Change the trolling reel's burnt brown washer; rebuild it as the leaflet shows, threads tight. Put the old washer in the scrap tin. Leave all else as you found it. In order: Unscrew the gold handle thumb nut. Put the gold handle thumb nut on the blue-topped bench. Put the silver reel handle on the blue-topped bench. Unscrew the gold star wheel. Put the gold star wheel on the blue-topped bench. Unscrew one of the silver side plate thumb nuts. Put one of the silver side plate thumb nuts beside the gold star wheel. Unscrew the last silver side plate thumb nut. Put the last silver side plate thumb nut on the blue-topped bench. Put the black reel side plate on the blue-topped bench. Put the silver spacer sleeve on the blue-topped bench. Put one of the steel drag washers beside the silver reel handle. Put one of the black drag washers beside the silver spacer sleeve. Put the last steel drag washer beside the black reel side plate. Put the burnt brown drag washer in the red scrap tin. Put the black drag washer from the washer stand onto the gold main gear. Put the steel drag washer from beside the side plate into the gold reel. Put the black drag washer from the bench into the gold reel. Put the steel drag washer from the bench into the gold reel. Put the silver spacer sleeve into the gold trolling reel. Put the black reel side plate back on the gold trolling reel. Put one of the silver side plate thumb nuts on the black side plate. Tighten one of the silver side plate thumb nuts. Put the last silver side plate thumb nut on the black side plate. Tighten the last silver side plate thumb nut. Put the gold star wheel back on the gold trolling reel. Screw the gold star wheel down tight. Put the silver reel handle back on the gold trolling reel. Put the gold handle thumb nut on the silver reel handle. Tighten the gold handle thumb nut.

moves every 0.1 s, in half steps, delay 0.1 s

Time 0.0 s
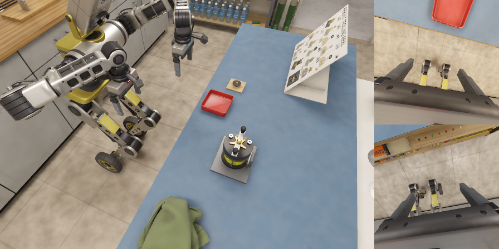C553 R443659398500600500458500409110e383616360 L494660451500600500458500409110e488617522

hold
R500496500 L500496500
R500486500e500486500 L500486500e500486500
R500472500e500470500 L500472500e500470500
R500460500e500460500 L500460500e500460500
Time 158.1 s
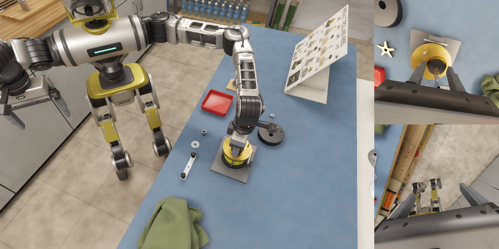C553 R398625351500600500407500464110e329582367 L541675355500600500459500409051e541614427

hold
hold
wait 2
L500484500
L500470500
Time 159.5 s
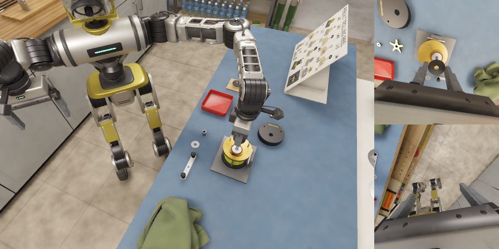C553 R398625351500600500407500464110e329582367 L540658356500600500459500409041e541608428

L480480568
L472494588
L469500598e520504586
L469506598
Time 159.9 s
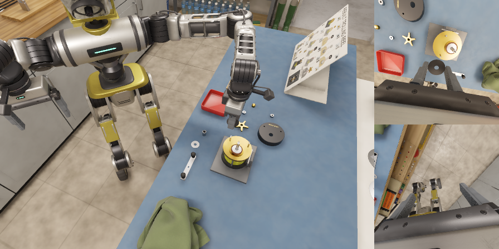C553 R398625351500600500407500464110e329582367 L535655372501600499459500409041e545607441

L471520594
L474536588
L477560572
L483580553
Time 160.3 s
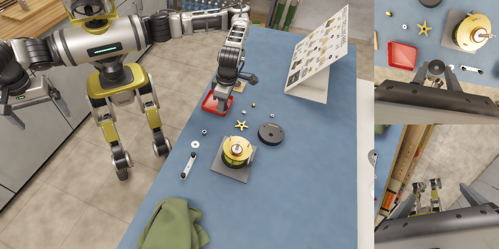C553 R398625351500600500407500464110e329582367 L529663394501600499459500409041e547613464

L491594529
L497600512
L500600504
L500596502
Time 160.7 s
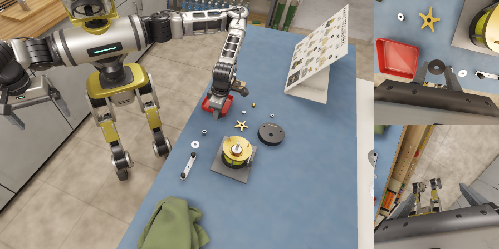C553 R398625351500600500407500464110e329582367 L527682398500600500459500409041e547616467

L500578500e504508482
L500554500
L500532498
L500520500
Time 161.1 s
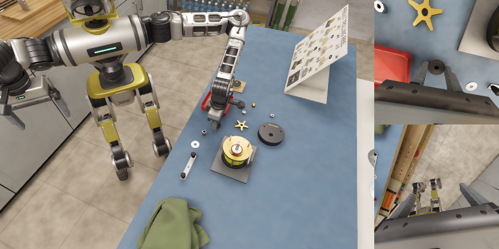C553 R398625351500600500407500464110e329582367 L527697398500600500459500409041e547619464

L500510500
hold
hold
L500502500500500500510
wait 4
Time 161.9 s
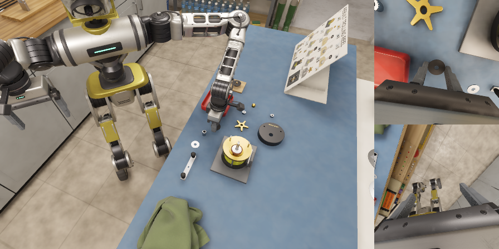C553 R398625351500600500407500464110e329582367 L527699398500600500459500409041e547619463

hold
L500498502
L500478502
L500450500
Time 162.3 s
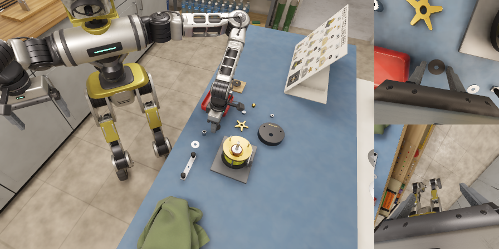C553 R398625351500600500407500464110e329582367 L527699398500600500459500409051e547619463

L500424498
L500408498
L500402496
L503402488502500500486
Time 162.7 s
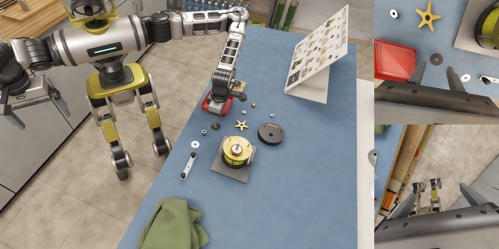C553 R398625351500600500407500464110e329582367 L528683398500600499459500409051e547617467

L509410471
L515422449e502472452
L523442428e500466434
L528464414500500500500
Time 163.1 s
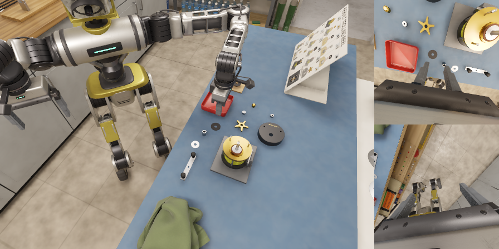C553 R398625351500600500407500464110e329582367 L529663391500600500458500409037e547612461

L529484406
L529496404
L529500404
L528502410
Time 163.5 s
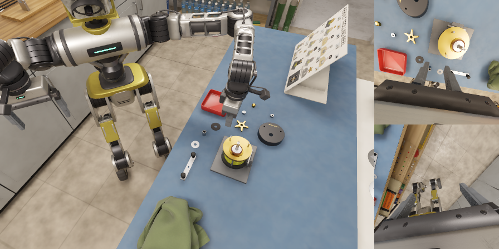C553 R398625351500600500407500464110e329582367 L536658371500600501459500409037e545608442

L522502432
L514502455
L508502477
hold
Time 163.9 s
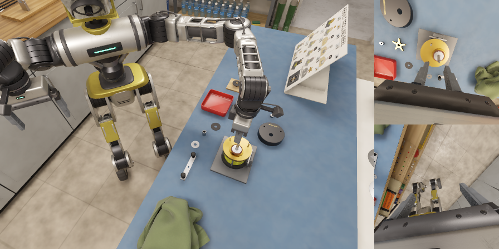C553 R398625351500600500407500464110e329582367 L540658356500600501458500409037e541607428

hold
hold
hold
hold
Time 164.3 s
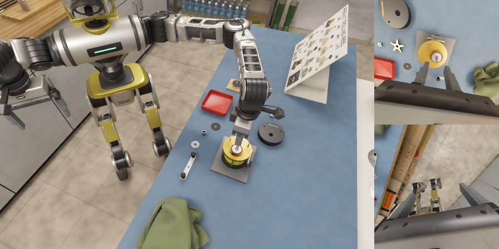C553 R398625351500600500407500464110e329582367 L541658355500600500458500409037e540607427

hold
L500520500
L500540500e502510502
L500550498e502514502
L500550498e502518502
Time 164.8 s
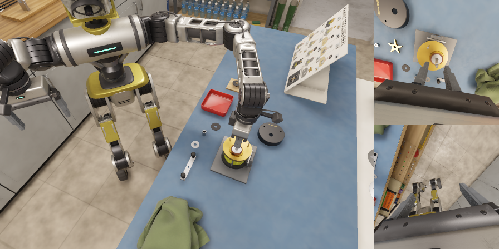C553 R398625351500600500407500464110e329582367 L541664355500600500459500409037e541609427

L500548500e502518502
L500542500e500512500
L500530500
L500518500
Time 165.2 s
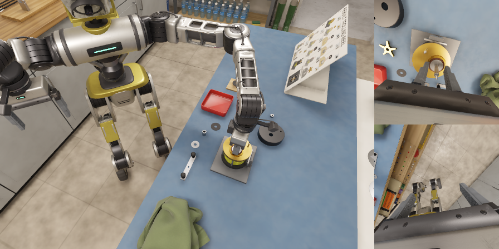C553 R398625351500600500407500464110e329582367 L541675355500600500458500409037e541613427

L500508500
hold
hold
L500500500500500500492
hold
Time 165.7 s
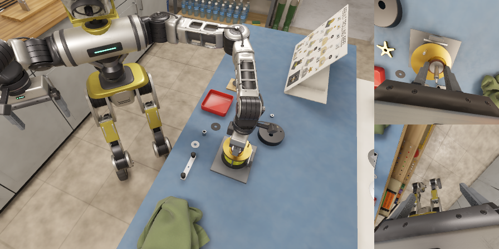C553 R398625351500600500407500464110e329582367 L541676355500600500459500409037e541613427

hold
hold
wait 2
L500484500
L500468500
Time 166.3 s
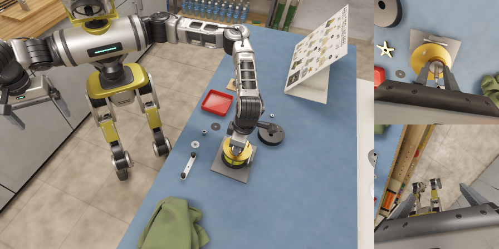C553 R398625351500600500407500464110e329582367 L541675355500600500458500409033e541613427

L500460500
L500460500
L500462500
L500460500
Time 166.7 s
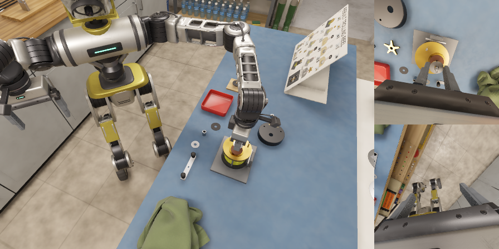C553 R398625351500600500407500464110e329582367 L541667355500600500459500409033e541610427

L500460500
L502460504
L516464526
L532472551
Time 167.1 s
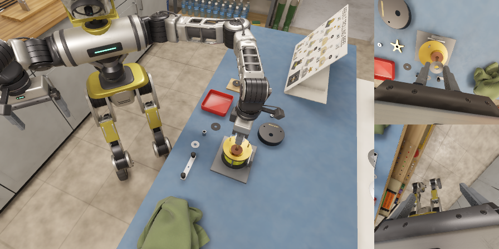C553 R398625351500600500407500464110e329582367 L541658356500600500458500409033e541607428

L546484572
L553494585e523500582
L554500591
L554500591
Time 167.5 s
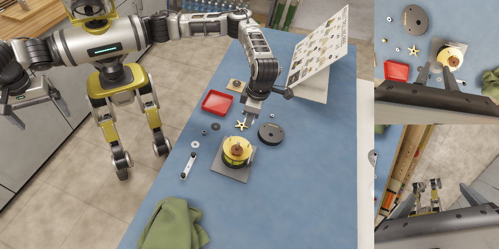C553 R398625351500600500407500464110e329582367 L552655373500600499459500409033e545607442

L556500591
L556502591
L556512589
L553524585
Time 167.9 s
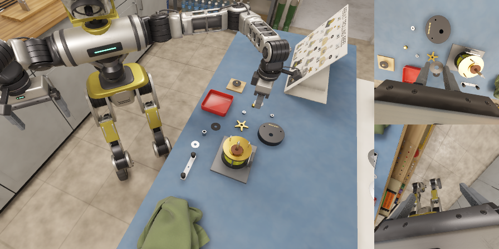C553 R398625351500600500407500464110e329582367 L564655393500600499458500409033e547611461

L545548574
L537574560
L523592536
L511602517
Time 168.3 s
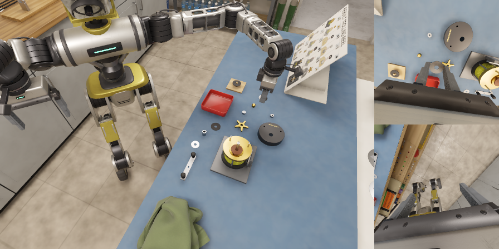C553 R398625351500600500407500464110e329582367 L573668408500600500459500409033e546616474

L504604504
L500602500
L500584500
L500562500
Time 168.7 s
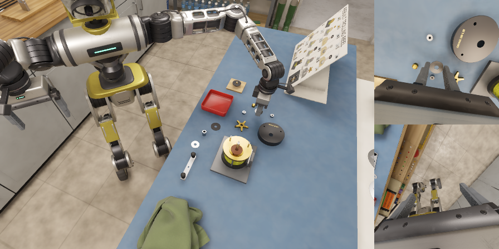C553 R398625351500600500407500464110e329582367 L574691409500600500458500409033e546618474

L500540500
L500524500
L500510500
hold
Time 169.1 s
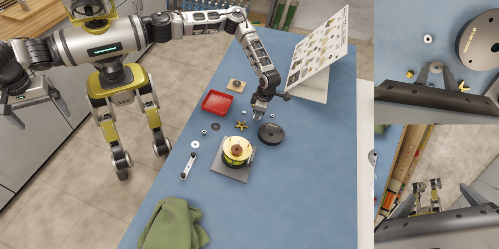C553 R398625351500600500407500464110e329582367 L574699409500600500459500409033e546619472

hold
L500500500500500500510
L500500500500500500508
hold
hold
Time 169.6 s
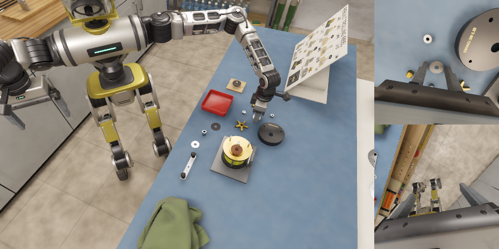C553 R398625351500600500407500464110e329582367 L574699409500600500458500409041e546620472

L500486500
L500460500
L500430500
L500408500
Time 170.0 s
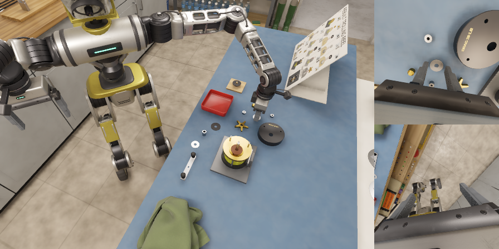C553 R398625351500600500407500464110e329582367 L574695409500600500458500409041e546619473

L496396496
L493394489
L482402472500500502510
Re500500500 L468418449e508476459
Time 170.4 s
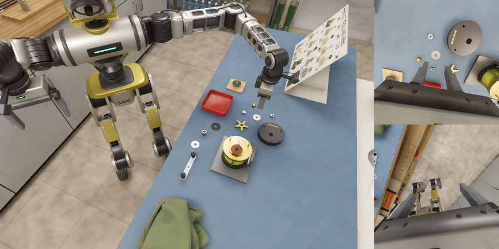C553 R398625351500600500407500464110e329582367 L573673409501600500459500409041e545617475

L458440430502500500500
L449464415
L444486409
L444496409
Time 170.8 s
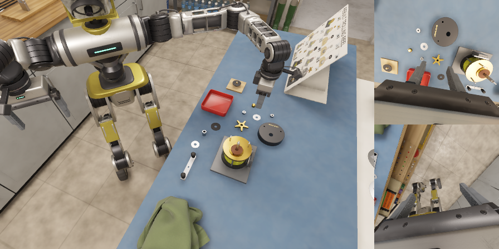C553 R398625351500600500407500464110e329582367 L564659394500600500458500409051e547612464

L444500409
L444500407
L444500407e482482414
L444500409
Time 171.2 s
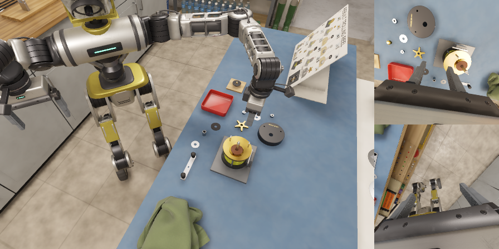C553 R398625351500600500407500464110e329582367 L552658373500600500459500409051e546609445

L453500423
L465502445
L481500468
L493500487
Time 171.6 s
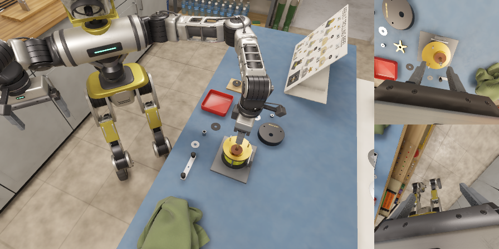C553 R398625351500600500407500464110e329582367 L542658357500600501459501409051e541607428

hold
hold
hold
hold
L500520500
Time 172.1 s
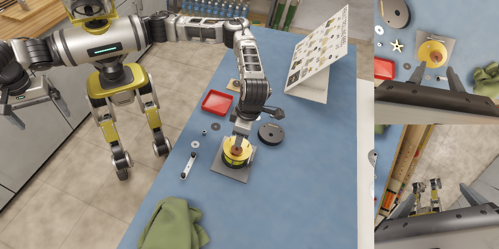C553 R398625351500600500407500464110e329582367 L541658355500600500459500409051e540607427

L500540500
L502550500
L500552500
L500550502
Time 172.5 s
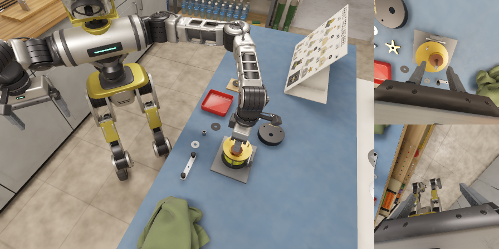C553 R398625351500600500407500464110e329582367 L541667355500600500458500409051e541610427

L500544500
L500532500
L500520500
L500508500e500496502
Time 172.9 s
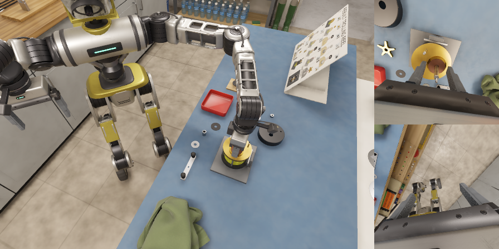C553 R398625351500600500407500464110e329582367 L541676355500600500458500409051e541614427

L500502500
hold
hold
L500500500500500500486
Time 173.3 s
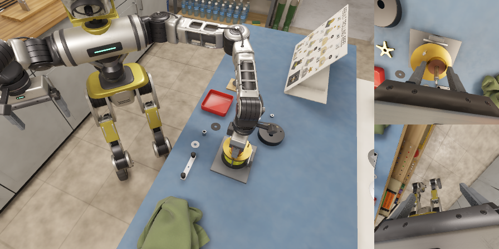C553 R398625351500600500407500464110e329582367 L541676355500600500458500409051e541613427

hold
hold
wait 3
L500484500
L500468500
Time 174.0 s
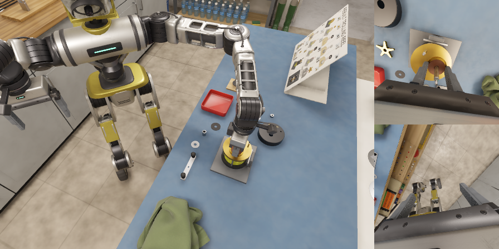C553 R398625351500600500407500464110e329582367 L541676355500600500458500409041e541613427

L500462500
L500462500
L500462500
L500462500
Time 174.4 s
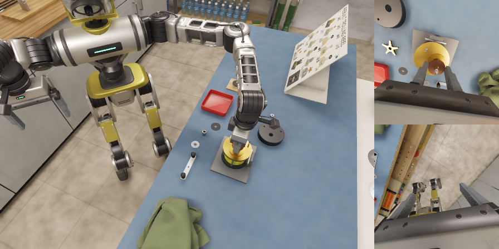C553 R398625351500600500407500464110e329582367 L541669355500600500458500409041e541611427

L500462500
L500466504
L496486526
L493510554e521500556
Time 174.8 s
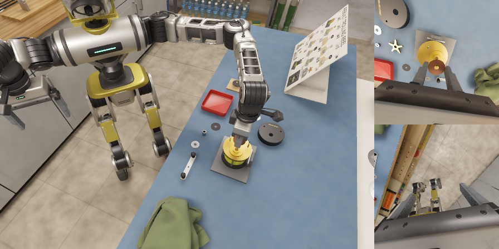C553 R398625351500600500407500464110e329582367 L541660356500600500458500409041e542608430

L493526578e526506573
L490532591
L487534595
L487534597
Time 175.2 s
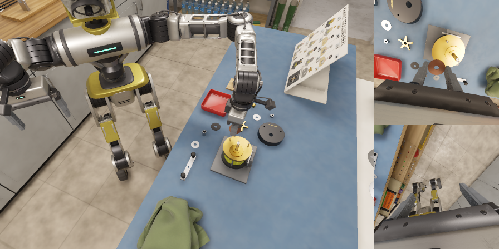C553 R398625351500600500407500464110e329582367 L539665371501600500458500409041e546610443

L489534597
L487534595
L487534595
L489534595
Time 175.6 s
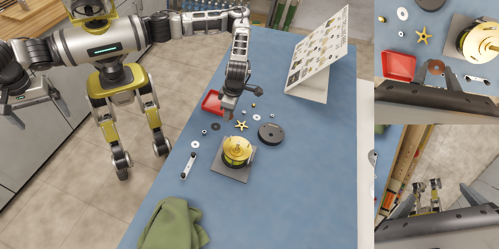C553 R398625351500600500407500464110e329582367 L536672392500600499458500409041e547615464

L489534597
L487534595
L488534593
L490532587e454518588
